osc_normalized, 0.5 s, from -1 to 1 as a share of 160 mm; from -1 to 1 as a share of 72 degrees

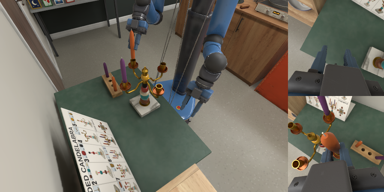R 521 13 1090, 60 30 -74, 45 -89 0, 20. L 549 401 969, 50 4 -87, 9 -100 1, 43. Base. Camera 950 536 1519, -45 -46 -77, -72 69 0

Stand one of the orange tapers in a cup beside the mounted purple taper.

[-0.002, -0.004, -0.051, 0.000, 0.000, 0.000, 0.73, 0.000, 0.000, 0.000, 0.000, 0.000, 0.000, 0.08, 0.000, 0.000, 0.000]
